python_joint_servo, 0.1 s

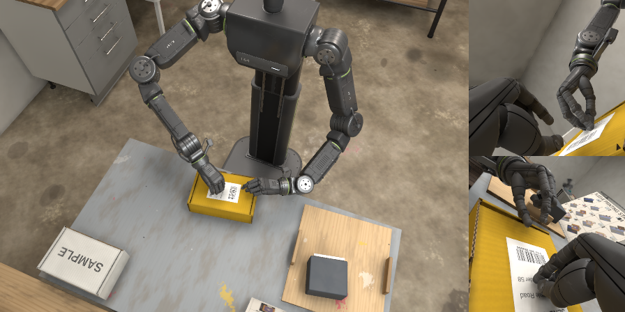R joints 72 32 -107 91 80 -12 -8, 509 5 945, 11 24 -97, 38 89 26, 0, tips 12 40 101, 19 45 106, 3 40 104, -10 42 102, -23 44 92. L joints 4 28 -22 86 140 -45 -110, 486 98 969, 44 -76 -48, -28 39 -88, 7, tips 13 -25 104, 13 -53 106, 5 -36 62, -8 -34 56, -18 -33 50. Torso joints 857. Base. Camera 1016 302 2109, -48 -22 -85, -40 91 -1
right.servo_j([1.256, 0.567, -1.863, 1.588, 1.391, -0.218, -0.145])
right.gripper.move(0.000)
right.move_thumb(0.012, 0.040, 0.101)
right.move_index(0.019, 0.045, 0.106)
right.move_middle(0.003, 0.040, 0.104)
right.move_ring(-0.010, 0.042, 0.102)
right.move_little(-0.023, 0.044, 0.092)
left.servo_j([0.072, 0.492, -0.377, 1.503, 2.445, -0.782, -1.921])
left.gripper.move(0.007)
left.move_thumb(0.013, -0.025, 0.104)
left.move_index(0.013, -0.053, 0.106)
left.move_middle(0.005, -0.036, 0.062)
left.move_ring(-0.008, -0.034, 0.056)
left.move_little(-0.018, -0.033, 0.050)
torso.move(0.857)
base.move(0.000, 0.000, 0.000)

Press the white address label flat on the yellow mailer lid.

right.servo_j([1.253, 0.565, -1.867, 1.583, 1.398, -0.217, -0.151])
right.move_thumb(0.011, 0.039, 0.102)
right.move_index(0.018, 0.043, 0.105)
right.move_middle(0.003, 0.041, 0.105)
left.servo_j([0.071, 0.494, -0.375, 1.501, 2.446, -0.786, -1.921])
left.gripper.move(0.008)
left.move_thumb(0.012, -0.025, 0.104)
left.move_little(-0.017, -0.033, 0.050)
